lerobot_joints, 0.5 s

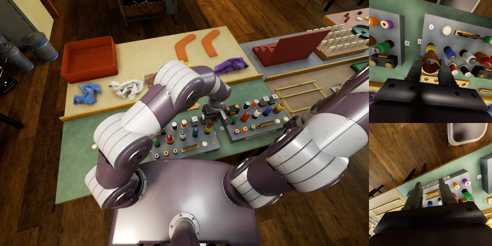R joints 51 12 33 106 0 28 -52, 269 -451 231, 1 -1 -100, -1 100 -1, 41. L joints -46 35 28 77 0 40 61, 375 -134 195, 0 0 -100, -27 96 0, 39. Torso joints 809. Base. Head 0 62. Camera 6 -3 866, 47 0 -88, 0 -100 0
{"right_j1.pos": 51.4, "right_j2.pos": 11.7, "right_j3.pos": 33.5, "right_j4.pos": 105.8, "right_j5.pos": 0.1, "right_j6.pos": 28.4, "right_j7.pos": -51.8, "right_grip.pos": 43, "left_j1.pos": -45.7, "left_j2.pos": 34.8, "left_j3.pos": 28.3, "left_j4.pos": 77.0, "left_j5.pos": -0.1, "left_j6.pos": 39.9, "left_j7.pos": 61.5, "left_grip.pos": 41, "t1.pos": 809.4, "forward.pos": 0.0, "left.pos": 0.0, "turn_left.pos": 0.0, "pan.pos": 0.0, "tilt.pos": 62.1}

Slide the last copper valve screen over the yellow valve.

{"right_j1.pos": 51.4, "right_j2.pos": 11.7, "right_j3.pos": 33.5, "right_j4.pos": 105.8, "right_j5.pos": 0.1, "right_j6.pos": 28.4, "right_j7.pos": -51.8, "right_grip.pos": 43, "left_j1.pos": -45.9, "left_j2.pos": 37.1, "left_j3.pos": 28.8, "left_j4.pos": 75.9, "left_j5.pos": -0.7, "left_j6.pos": 38.6, "left_j7.pos": 62.1, "left_grip.pos": 30, "t1.pos": 809.4, "forward.pos": -0.1, "left.pos": -0.2, "turn_left.pos": 0.0, "pan.pos": -0.1, "tilt.pos": 62.1}
